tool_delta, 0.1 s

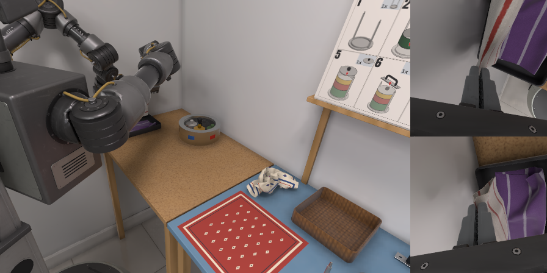R -278 455 1200, -31 87 39, 53 50 -68, 2. L -449 455 1069, -32 86 40, 53 51 -68, 3. Base. Camera 1418, 2 49 87, 100 -5 0

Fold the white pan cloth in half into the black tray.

R500484528509501500498 L500485527507500500503 B500500500
